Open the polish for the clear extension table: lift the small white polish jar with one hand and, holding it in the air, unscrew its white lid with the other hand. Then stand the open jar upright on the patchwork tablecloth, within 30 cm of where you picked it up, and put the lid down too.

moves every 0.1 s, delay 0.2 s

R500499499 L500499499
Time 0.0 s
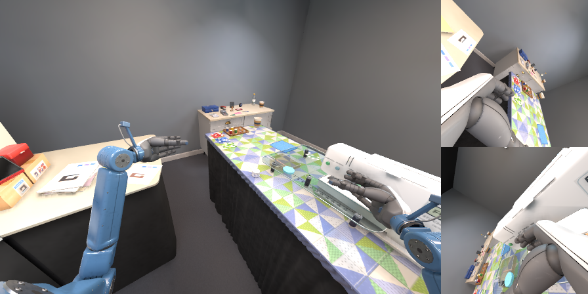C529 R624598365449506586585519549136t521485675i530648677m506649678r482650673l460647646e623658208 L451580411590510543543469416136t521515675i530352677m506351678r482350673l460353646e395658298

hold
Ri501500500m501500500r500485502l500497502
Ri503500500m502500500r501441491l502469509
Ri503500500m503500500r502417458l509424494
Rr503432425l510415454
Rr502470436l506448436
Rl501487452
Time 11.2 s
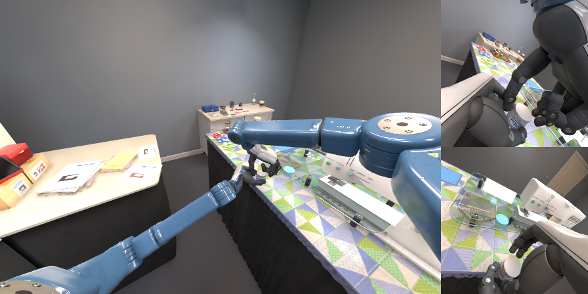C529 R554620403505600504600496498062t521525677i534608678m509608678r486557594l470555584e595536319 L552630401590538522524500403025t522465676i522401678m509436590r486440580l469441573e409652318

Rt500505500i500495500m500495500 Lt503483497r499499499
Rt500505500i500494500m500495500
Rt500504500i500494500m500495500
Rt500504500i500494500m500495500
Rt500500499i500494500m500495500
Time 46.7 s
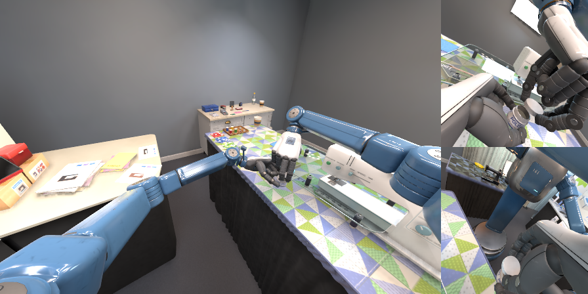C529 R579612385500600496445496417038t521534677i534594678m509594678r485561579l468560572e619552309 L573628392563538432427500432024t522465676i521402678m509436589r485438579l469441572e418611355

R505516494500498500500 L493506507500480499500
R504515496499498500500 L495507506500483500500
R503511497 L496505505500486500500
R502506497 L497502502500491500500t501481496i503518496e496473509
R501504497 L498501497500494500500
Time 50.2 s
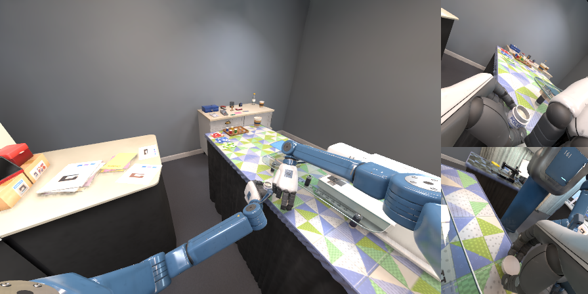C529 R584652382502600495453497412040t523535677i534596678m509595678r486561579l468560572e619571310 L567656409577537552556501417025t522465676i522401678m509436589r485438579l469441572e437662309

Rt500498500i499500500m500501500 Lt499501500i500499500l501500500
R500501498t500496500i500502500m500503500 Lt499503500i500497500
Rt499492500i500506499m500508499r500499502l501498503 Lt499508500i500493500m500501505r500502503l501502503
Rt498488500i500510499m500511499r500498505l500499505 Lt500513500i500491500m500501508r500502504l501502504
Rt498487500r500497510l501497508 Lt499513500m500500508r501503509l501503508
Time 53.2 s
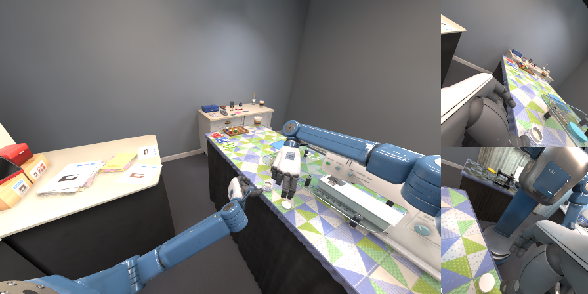C529 R579625379502600495453496412065t521523677i534609677m509610677r486557594l470556584e623557308 L543639398577537552556501417047t521481676i522387678m509438605r486443594l470444585e416661306

done
